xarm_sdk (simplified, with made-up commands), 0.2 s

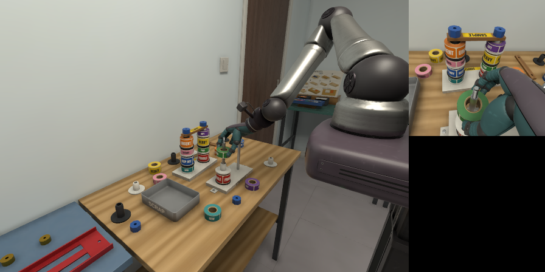R 459 -17 951, 23 42 -88, 89 -45 2, 49, tips 16 14 124, 24 78 125, 6 77 125, -10 43 56, -22 42 51. Base. Camera 61 599 1283, 59 -73 -35, -78 -63 0
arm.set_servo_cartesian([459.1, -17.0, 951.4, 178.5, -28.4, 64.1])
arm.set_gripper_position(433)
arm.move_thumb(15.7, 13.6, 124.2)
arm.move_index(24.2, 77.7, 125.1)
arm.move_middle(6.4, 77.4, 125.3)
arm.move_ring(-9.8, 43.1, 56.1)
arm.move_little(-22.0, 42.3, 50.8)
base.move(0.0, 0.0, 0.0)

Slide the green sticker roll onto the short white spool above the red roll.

arm.set_servo_cartesian([459.2, -17.6, 908.7, 178.3, -28.2, 64.2])
arm.set_gripper_position(305)
arm.move_thumb(16.5, 28.7, 122.2)
arm.move_index(23.5, 70.2, 124.1)
arm.move_middle(6.2, 69.8, 122.9)
arm.move_ring(-9.9, 43.3, 56.0)
arm.move_little(-21.6, 42.4, 50.7)
